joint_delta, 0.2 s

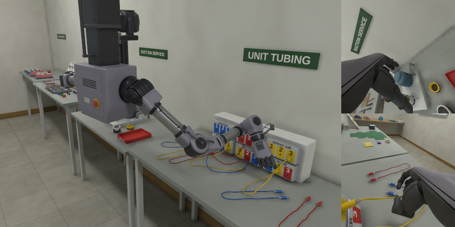R joints 23 40 73 -3 -104 136, 441 -695 117, 33 -30 -89, -81 -57 -11, 9, tips 16 30 108, 22 63 110, 5 44 74, -11 40 67, -27 37 59. L joints -2 81 132 36 -77 46, 470 483 299, 9 34 -94, -98 -12 -14, 96, tips 15 12 123, 26 -105 124, 5 -106 125, -16 -106 122, -40 -102 103. Torso joints 460. Base. Camera -694 -1105 730, 69 66 -31, 69 -72 1

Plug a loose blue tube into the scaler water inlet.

R515505388501573501500t500500500i500500500m500500500r500500500l500500500 L500501499501500500500 B500500500
